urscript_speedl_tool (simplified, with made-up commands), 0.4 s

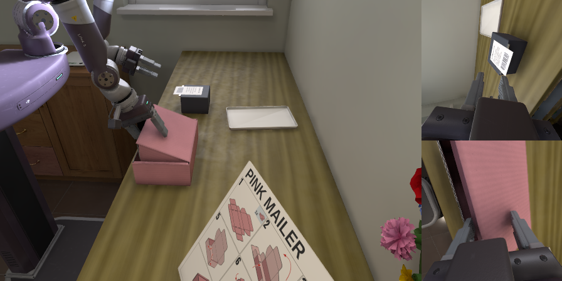R -174 488 736, 40 91 13, 92 -40 -6, 67. L -219 443 1129, 90 43 2, -43 90 4, 30. Base. Camera 1383, 0 57 82, 100 1 0

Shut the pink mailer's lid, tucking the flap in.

right: speedl(in_tool([0.007, -0.010, -0.007, 0.61, -0.23, 0.04]), a=5)
right: rq_move(54)
left: speedl(in_tool([0.010, 0.075, 0.060, 0.18, -0.01, 0.00]), a=5)
left: rq_move(147)
set_base([0.000, 0.000, 0.000])
